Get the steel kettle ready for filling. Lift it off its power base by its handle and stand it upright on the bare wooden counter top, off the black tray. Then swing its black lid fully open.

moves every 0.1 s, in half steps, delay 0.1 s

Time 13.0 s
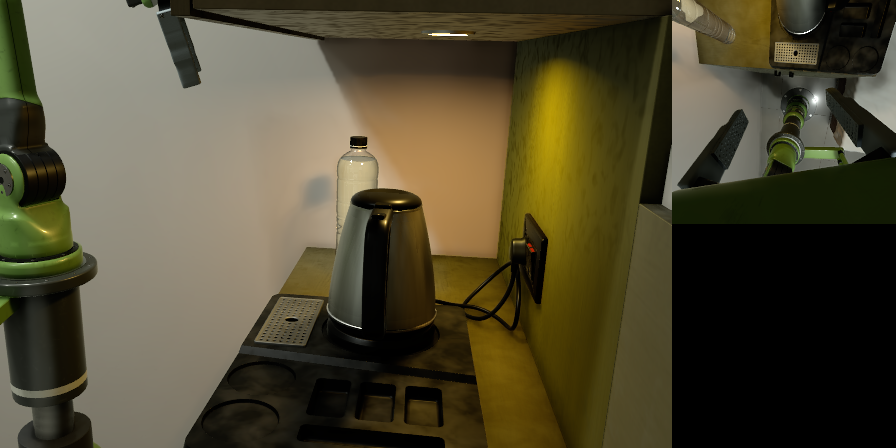C515 R454507463527595516518511402104

hold
R502514493500502494500
R502534482500504486493
R505556470501508477500
R510572461501510472491
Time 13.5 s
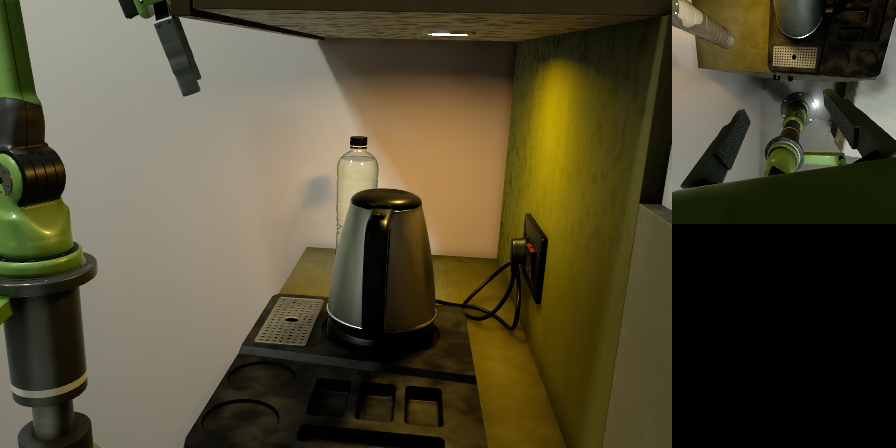C515 R454511461533593515517510402097

R517582457500512467500
R523586457498512466490
R531582457497514467500
R538578459498514472491
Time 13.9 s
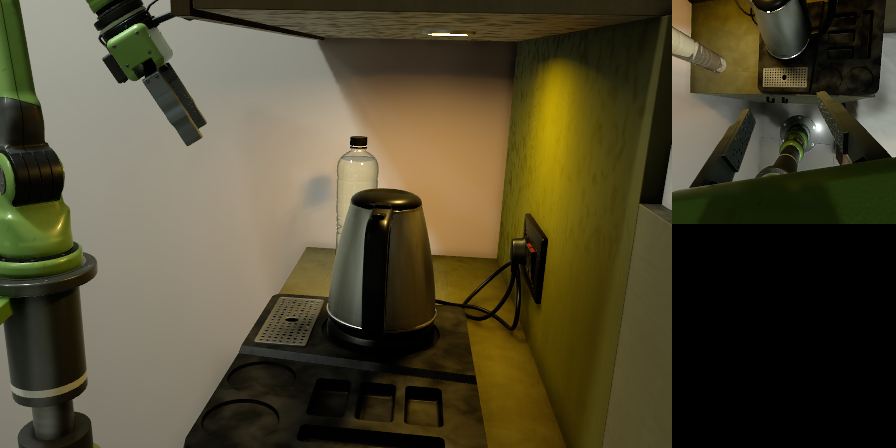C515 R458527453553584512512507401080

R548568461497514476500
R554558464496514479491
R558548465496512481500
R562540467496512484491
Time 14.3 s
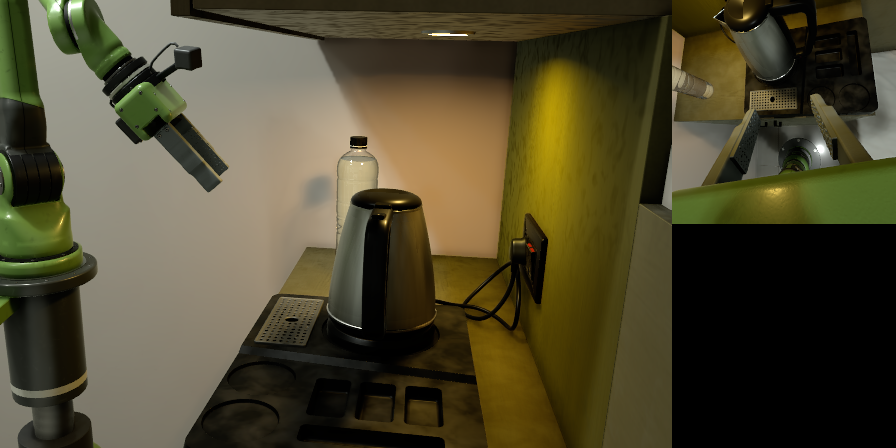C515 R467539445567574505503505400064

R566534468496512484500
R569528471496512487493
R570526473496512490500
R572522474496512490500
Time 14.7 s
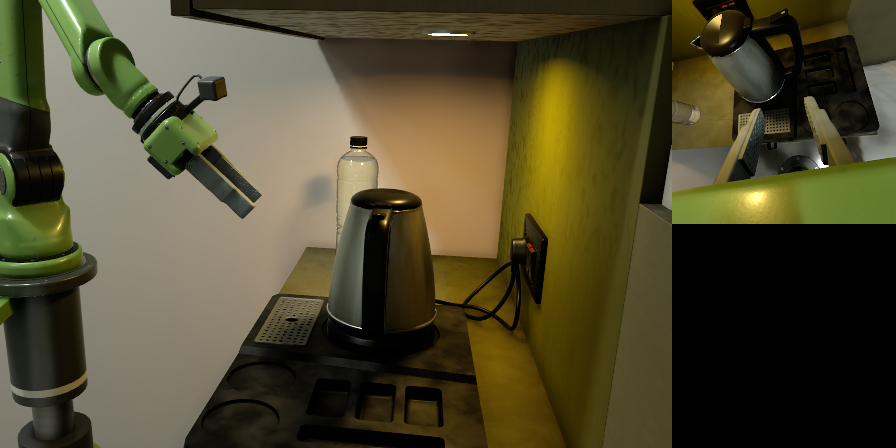C515 R479546439573568498495502400050

R572522474496512490500
R573522476497512491500
R573522476497510491500
R573524478499510493500
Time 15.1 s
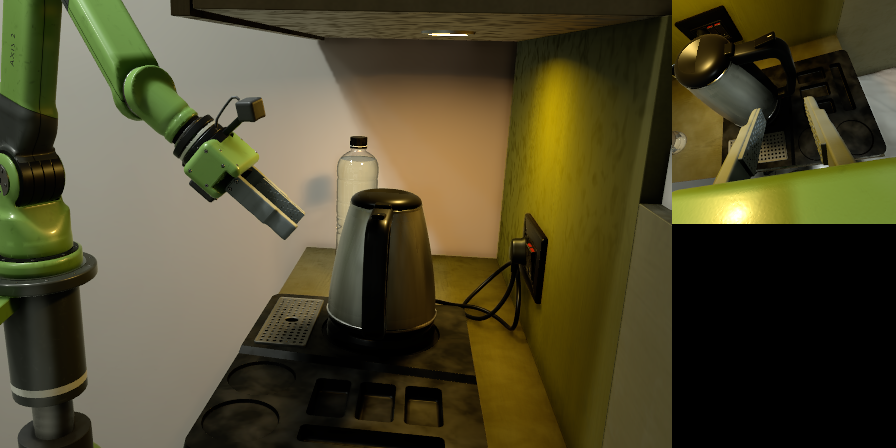C515 R493551434576564491487501401050

R566526480497508494500
R557528485
R537522490
R519510496
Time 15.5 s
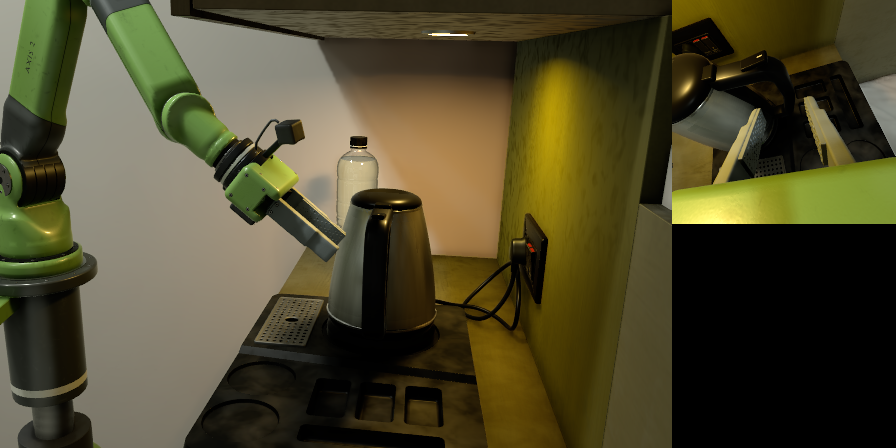C515 R505556431577562487483500401050

hold
hold
hold
R516510496
R531522493
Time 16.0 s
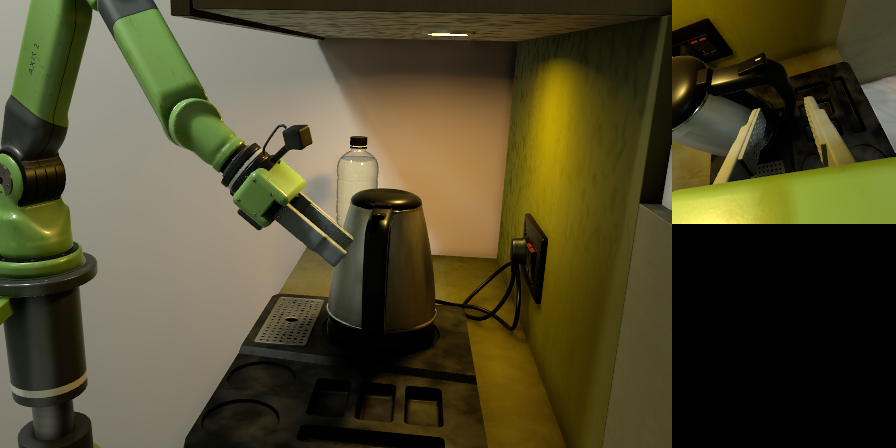C515 R506557430578562487483500401050

R543532490
R544532489
R541530489500502500500
R536526491
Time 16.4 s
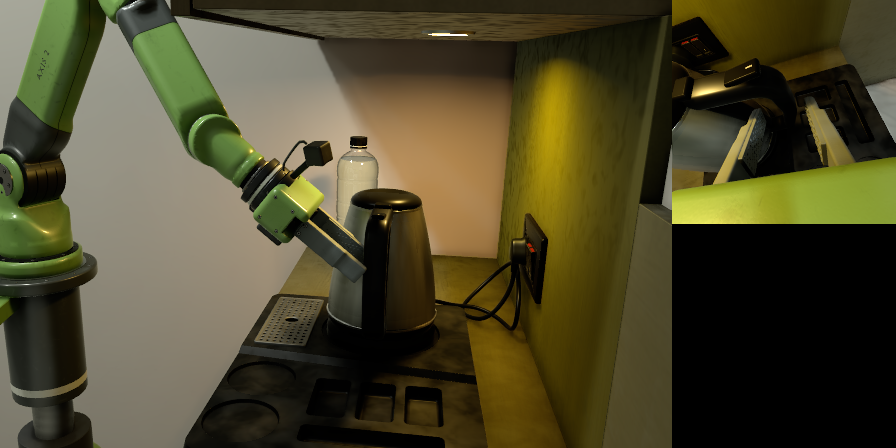C515 R513562429578562487483500401050

R530522494
R523516495
R513510496
R504504499
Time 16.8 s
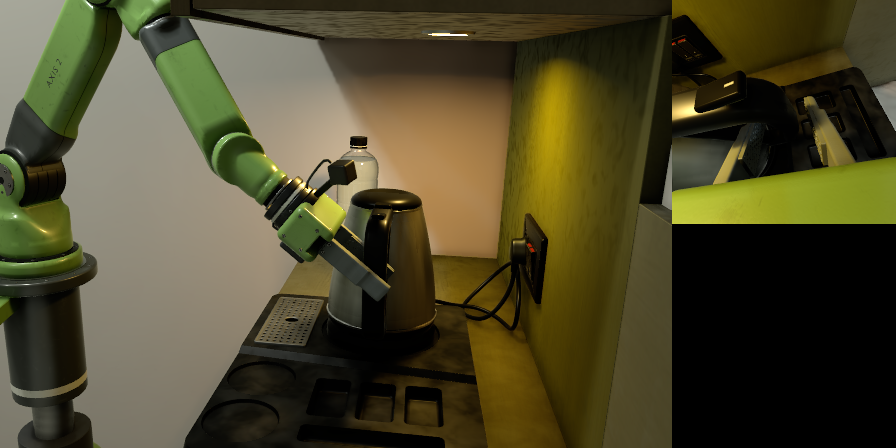C515 R519567427577562486483500402050

hold
R500498500500500500460
R500500500500500500460
R500500500500500500460
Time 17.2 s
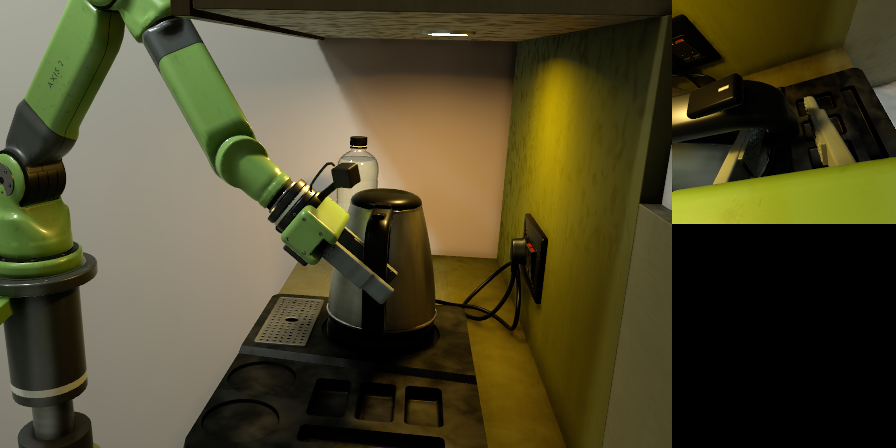C515 R520567427577562486482500402050

hold
R500500500500500500460
hold
hold
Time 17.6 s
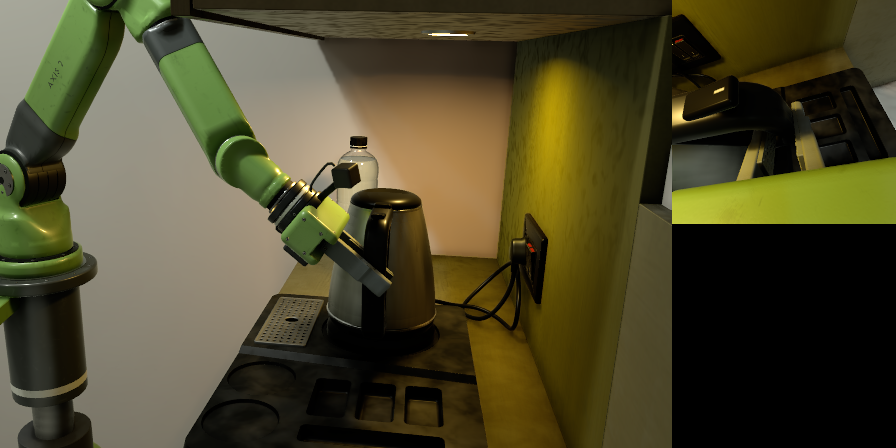C515 R520567427577562486482500402020

hold
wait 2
R500482500
R500466500
R501450501
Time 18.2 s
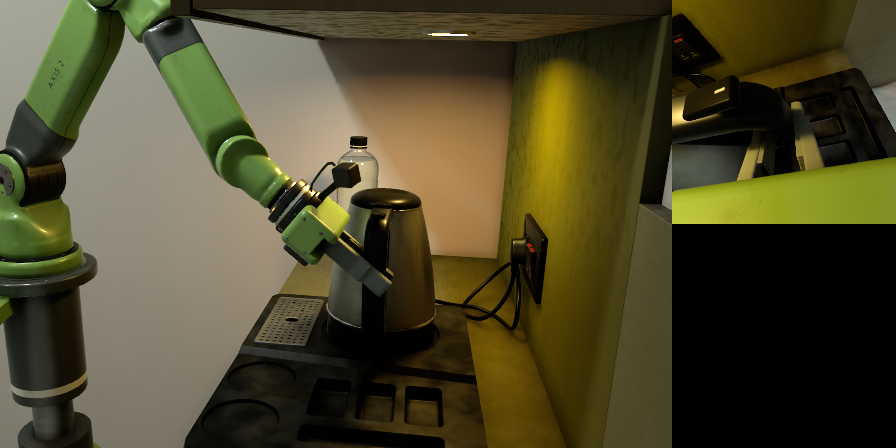C515 R520567427577562486483499402020

R500454503
R499466501
hold
hold
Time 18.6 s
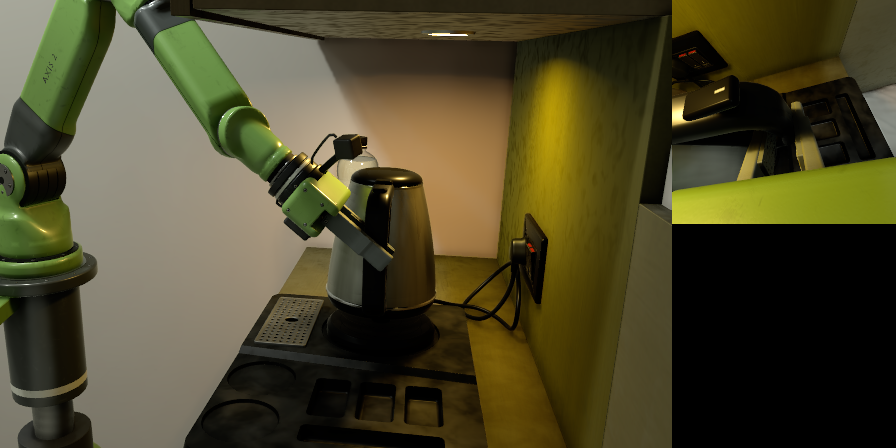C515 R520559427577562485483498402020

R500498503506500497500
hold
hold
hold
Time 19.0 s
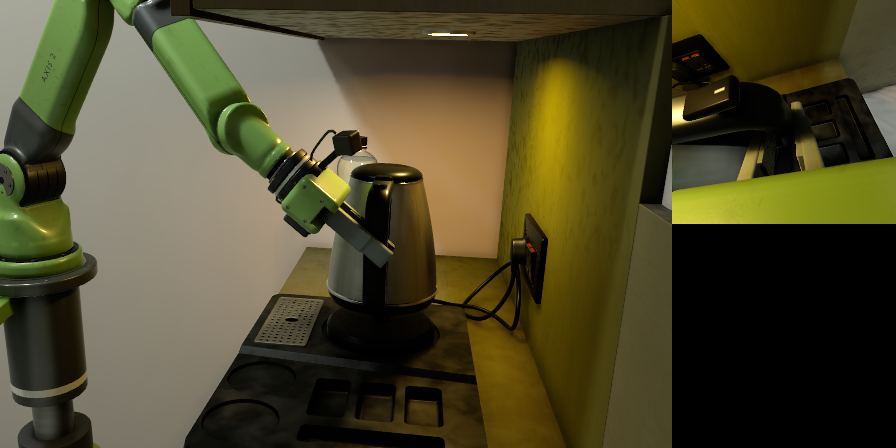C515 R520558427577562486483499402020

R499500501506500497500
R496496501
R483482497506506500500
R468466492507510502500
R457456489507516504500
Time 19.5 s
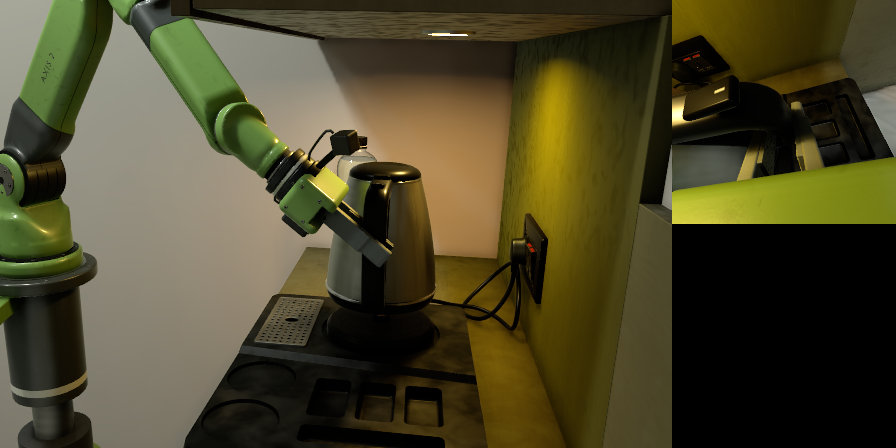C515 R519557426577562485482500402020

R454460491508518506500
R460468499505520506500
R467480509505520506500
R477488516505520506500
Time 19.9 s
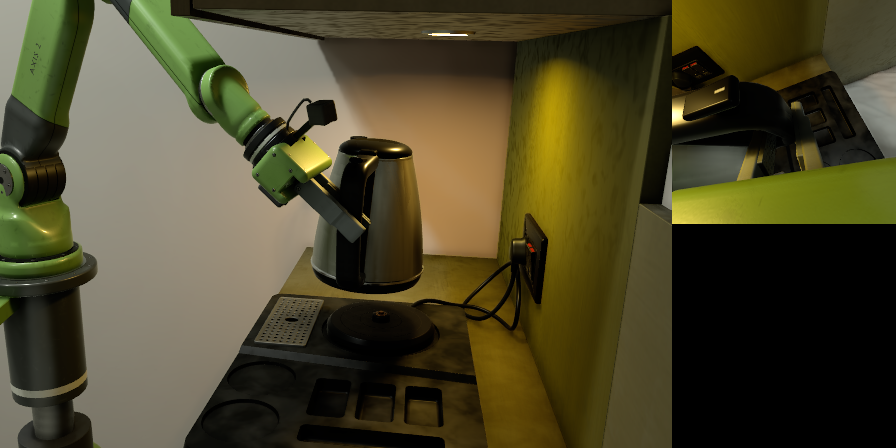C515 R511549424573565478471501404020

R482496522506522503500
R489500527504520502500
R495500532504520499500
R501502540503520494500
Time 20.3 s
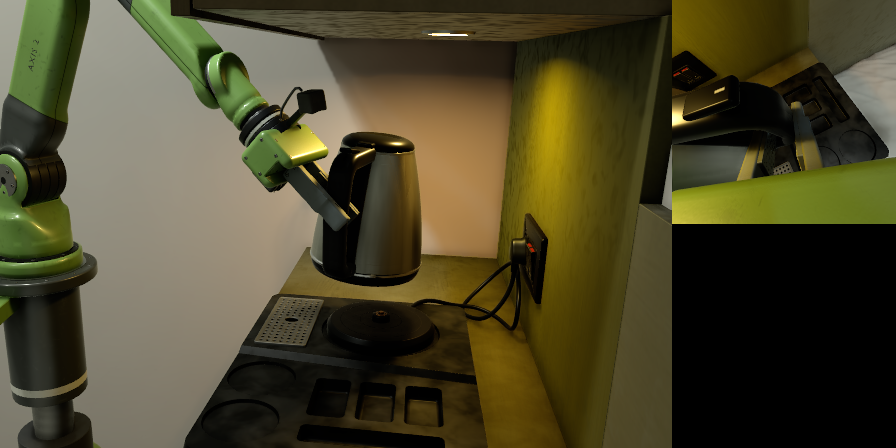C515 R507548428567567468458499409020

R505506550502522490500
R506516568500526489500
R503522585502528490500
R501528600504530493500
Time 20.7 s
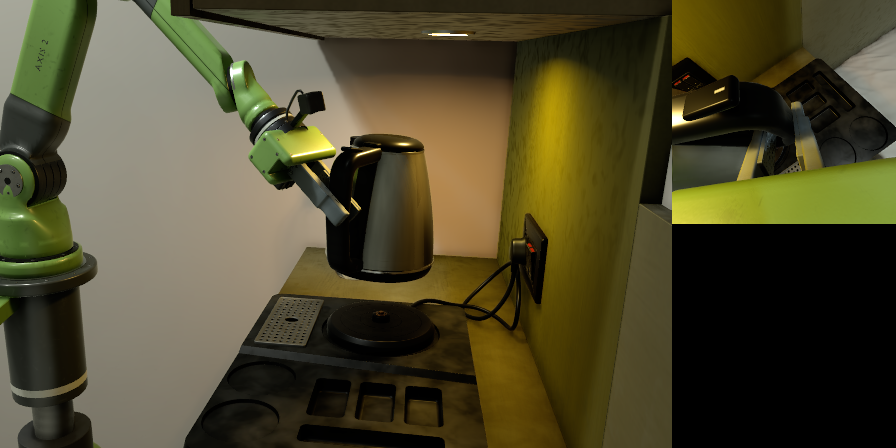C515 R508549437564564456444499417020

R499526605506530495500
R498520609504532496500
R496516610504530499500
R493516610504530499500
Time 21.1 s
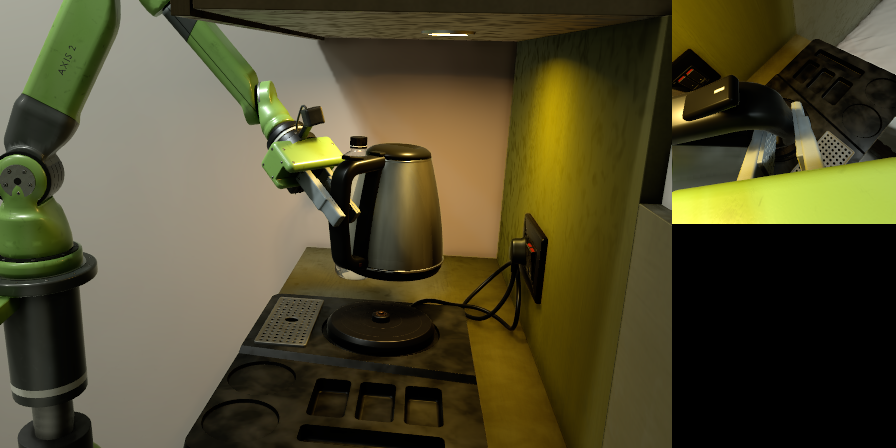C515 R508555456554562443428500431020

R492520609506530497500
R491526602504528496500
R491532593503526497500
R490536577503522497500
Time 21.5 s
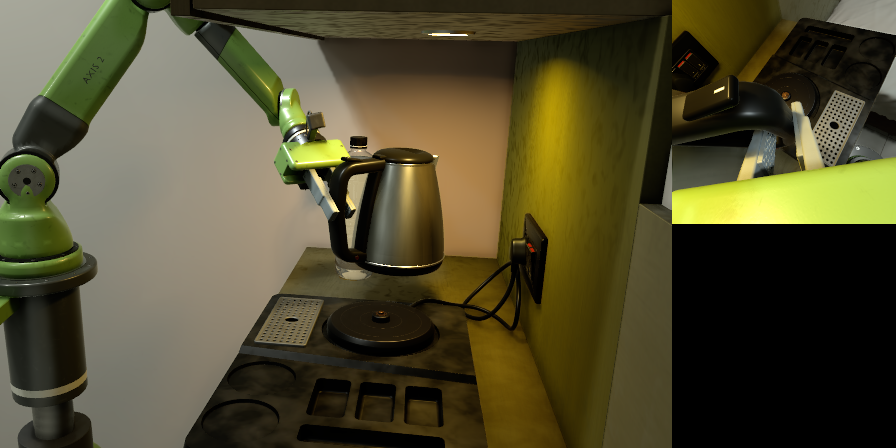C515 R506559477541563434415500447020

R491540566503518497500
R493544548503512497500
R496548531502508496500
R500548514
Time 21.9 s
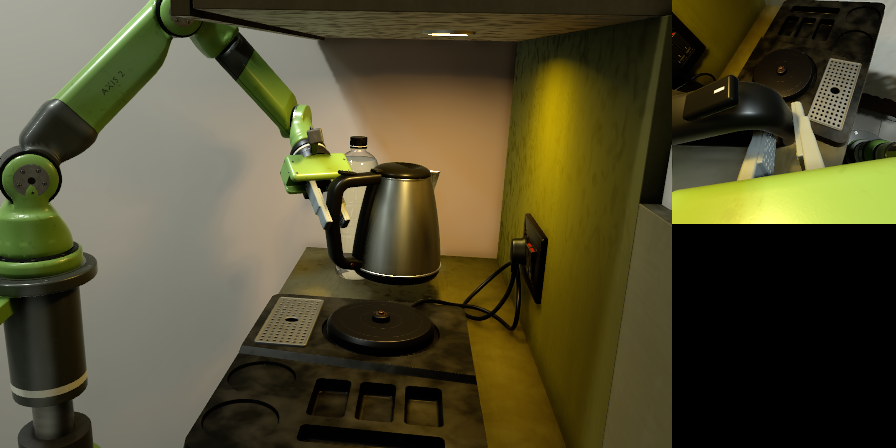C515 R504567491531563429409499459020

R500544506
R500536503503500497500
R501528501
R501516501
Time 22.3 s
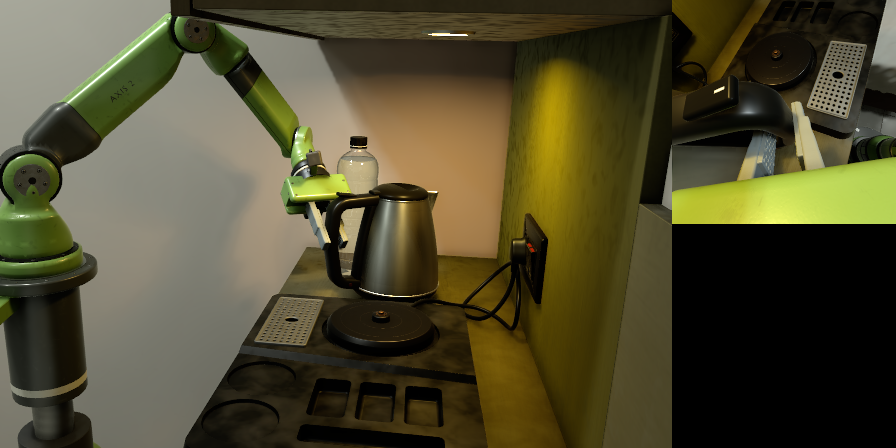C515 R504576492530563428408499460020

hold
hold
hold
R500502500497502500530
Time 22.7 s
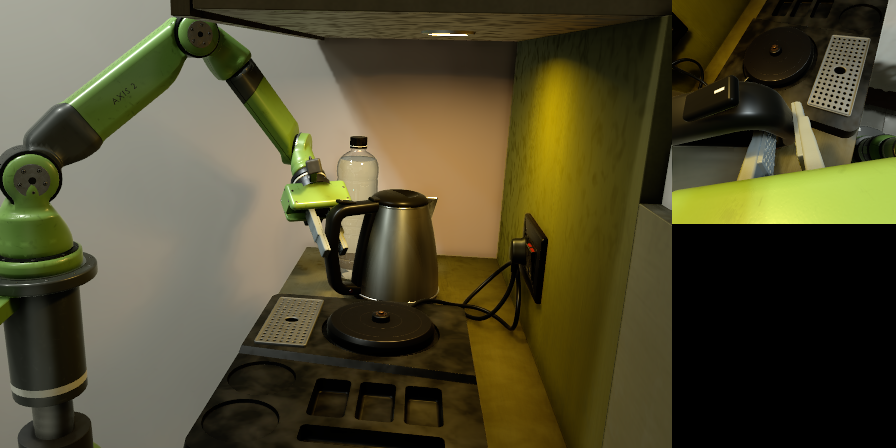C515 R504578492531563428408500461020

hold
hold
hold
hold
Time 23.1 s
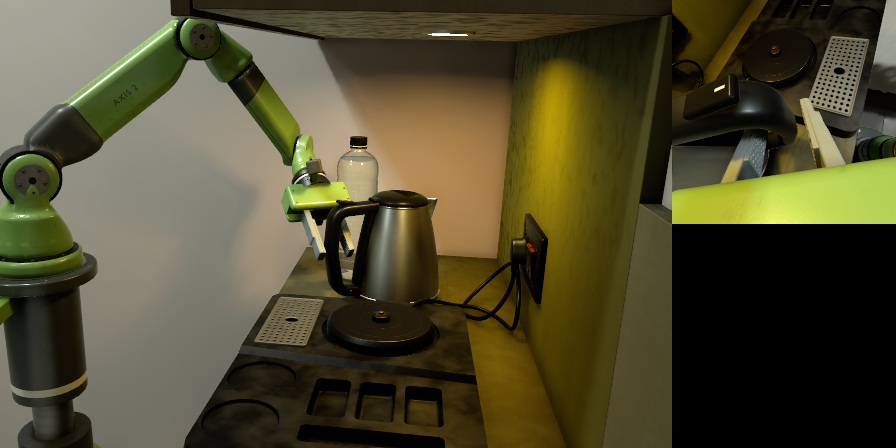C515 R504579492530561427408500461047

hold
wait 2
R495492521500488500500
R489482543500478500500
R484474556500470500500
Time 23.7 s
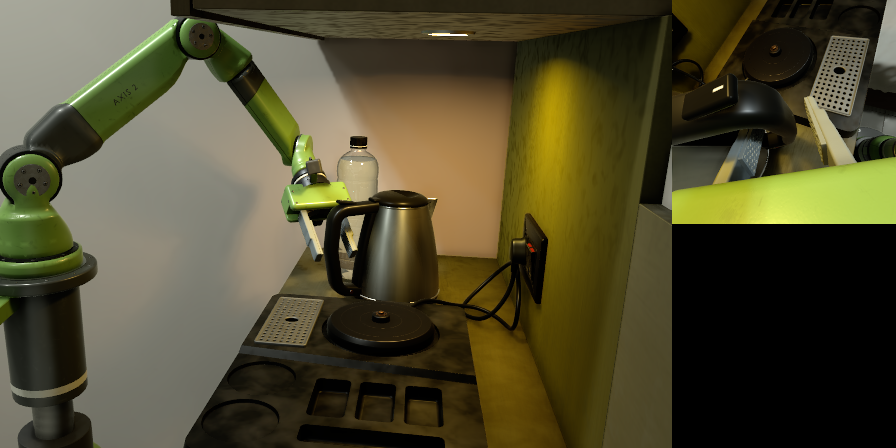C515 R504578493532562428408500460050

R485472552501470501500
R487462536503468503500
R491450522503466506500
R494440508504462507500
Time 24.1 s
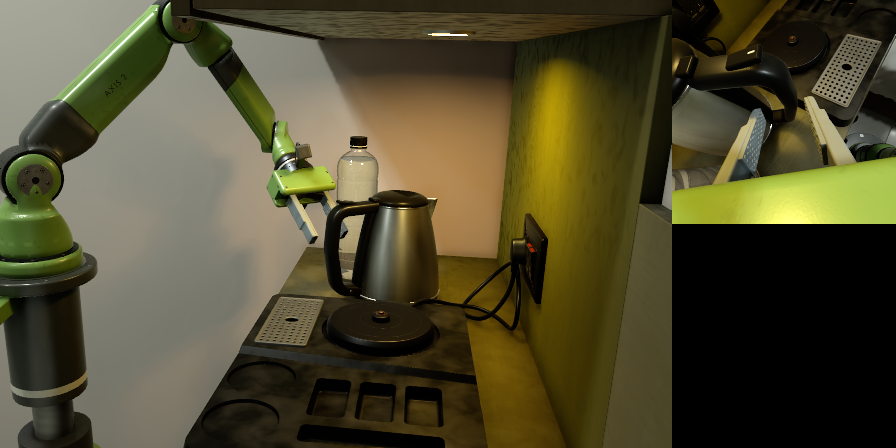C515 R501573503545562436419500442050

R497438503505462509504
R501440499505462509500
R509444497504460507512
R516450496504460507500
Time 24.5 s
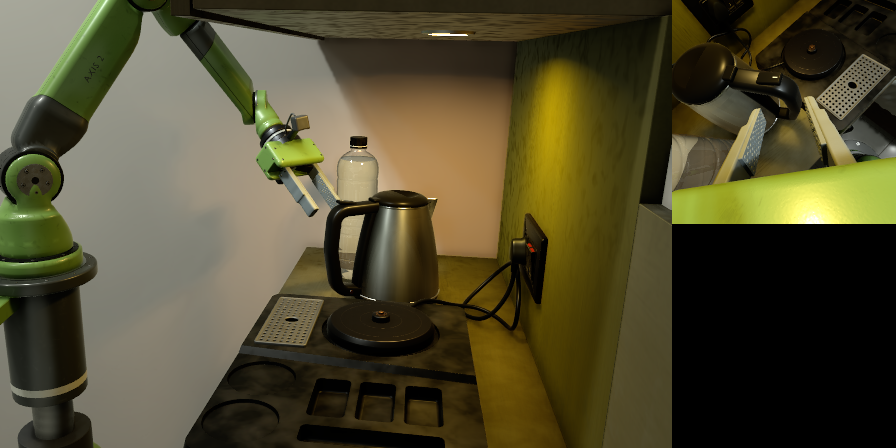C515 R500561504556567451436498423052

R521458496505460506508
R528466498505460506500
R533472500506460503509
R535478503504460502500
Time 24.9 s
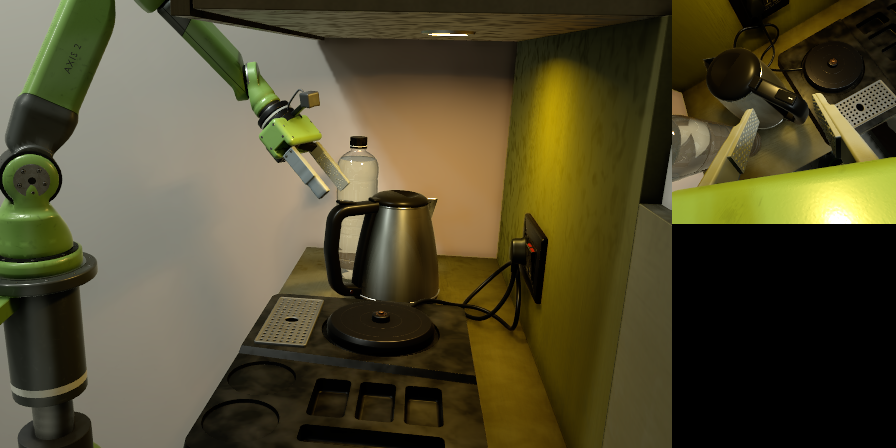C515 R504552504564571470459498409070

R537484504506460500510
R538492508504460499500
R538496508506460497510
R536502510504460496500
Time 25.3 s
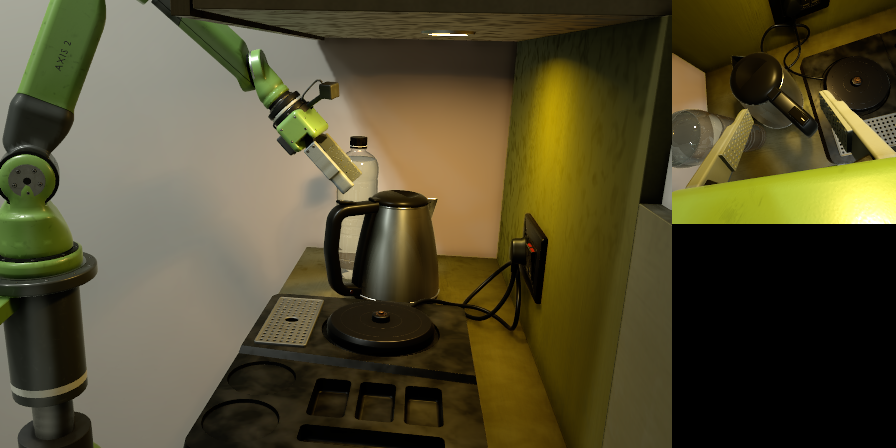C515 R511549504569572491485502401087

R536506510504460493509
R538508511503460489500
R539510513503462486500
R546506517502464482500
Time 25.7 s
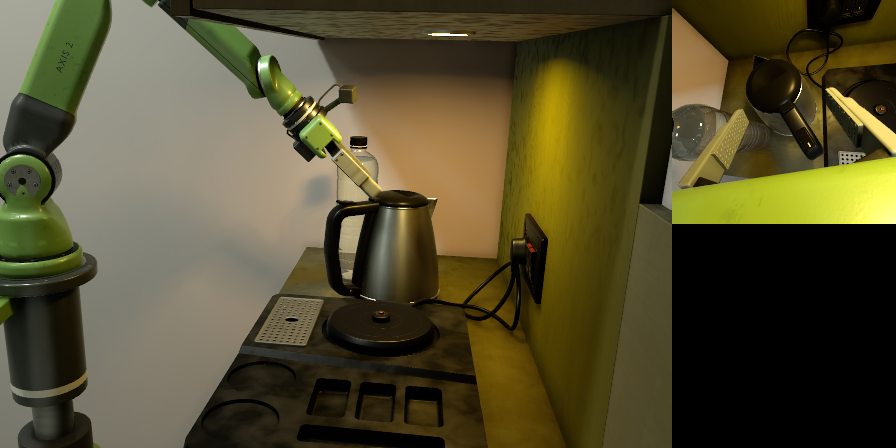C515 R518550506572569512512504401103

R553502522501468477500
R556498522499472476500
R547498521499478482500
R529500514500486489500
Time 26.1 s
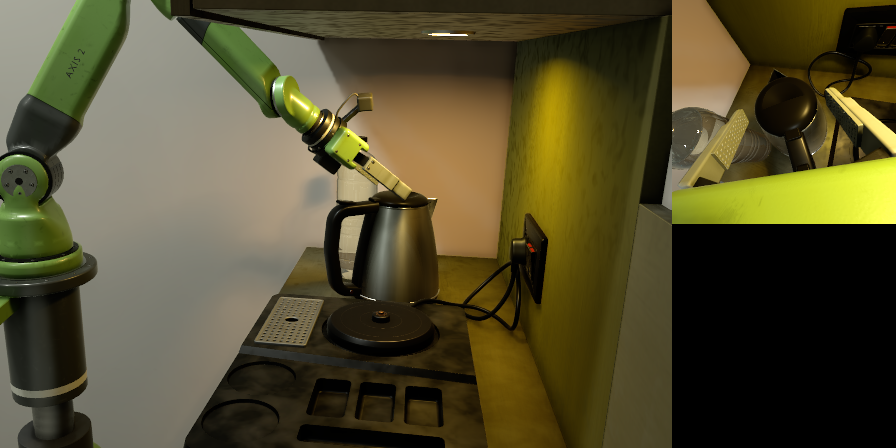C515 R528551510576559529534502406103

hold
R501500501
hold
hold
R499508501
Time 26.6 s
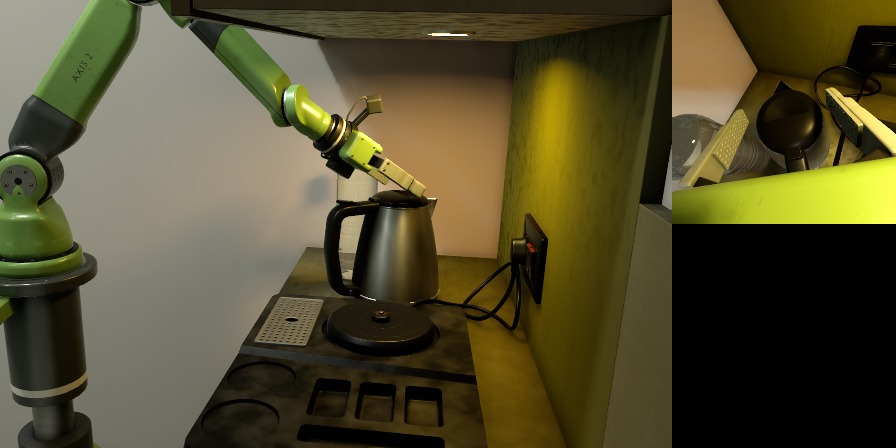C515 R532551512577555533540501408103

R500518503500496500500
R500522503
R501518501500496500500
R499510501
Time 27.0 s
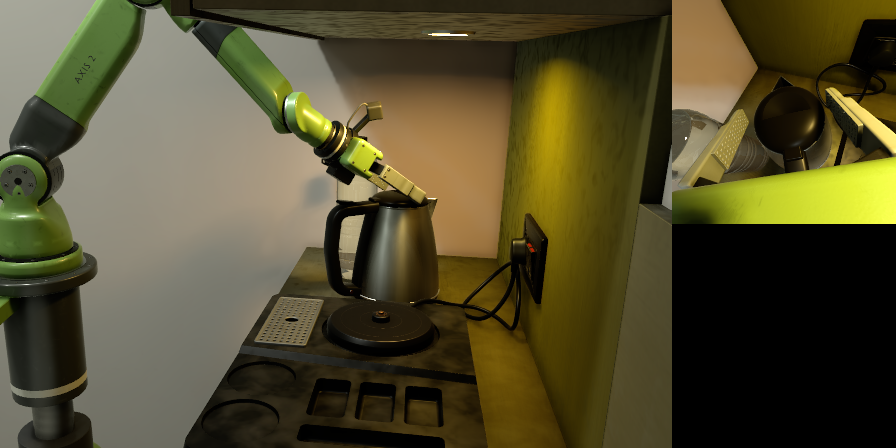C515 R532554512576555535541500409103

hold
R500502500
R501500501500500500488
hold
R500500500
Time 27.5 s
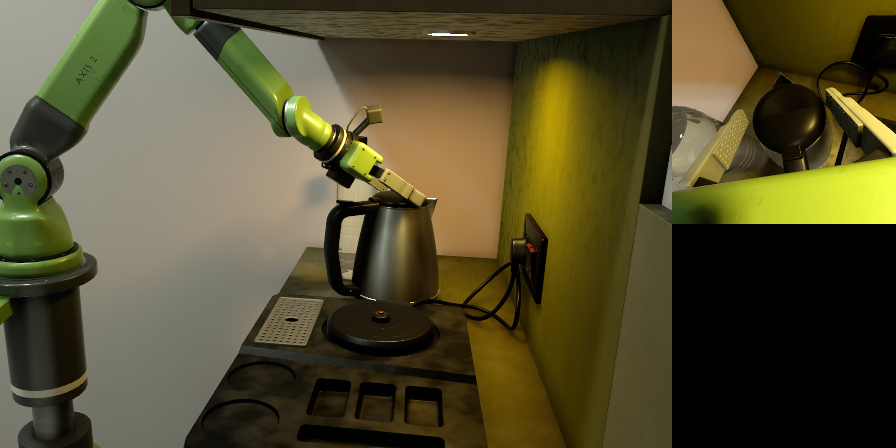C515 R532555512576555535542500409103

hold
hold
hold
R500500500499500499495
R500496500503500492500
